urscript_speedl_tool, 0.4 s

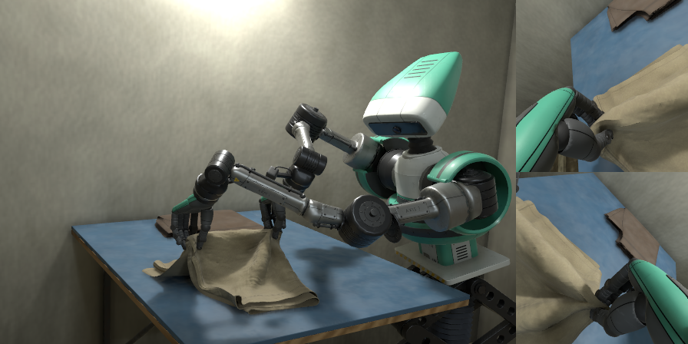R 52 367 1377, 1 100 1, -65 0 76, 1, tips 16 33 124, 22 50 125, 4 50 126, -13 47 122, -27 49 109. L -124 375 1268, 0 100 -2, 62 -1 -79, 1, tips 19 -42 122, 20 -60 126, 4 -56 125, -12 -51 122, -28 -52 110. Base. Camera 1270, 1 15 99, 100 -5 0

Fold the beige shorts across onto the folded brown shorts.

speedl(in_tool([-0.005, -0.002, -0.035, 0.01, 0.02, -0.02]), a=5) # right
rq_move(255) # right
set_thumb([0.000, 0.000, 0.000]) # right
set_index([0.000, 0.000, 0.000]) # right
set_middle([0.000, 0.000, 0.000]) # right
set_ring([0.000, 0.000, 0.000]) # right
set_little([0.000, 0.000, 0.000]) # right
speedl(in_tool([0.008, -0.001, -0.040, 0.01, 0.00, -0.02]), a=5) # left
rq_move(255) # left
set_thumb([0.000, 0.000, 0.000]) # left
set_index([0.000, 0.000, 0.000]) # left
set_middle([0.000, 0.000, 0.000]) # left
set_ring([0.000, 0.000, 0.000]) # left
set_little([0.000, 0.000, 0.000]) # left
set_base([0.000, 0.000, 0.000])
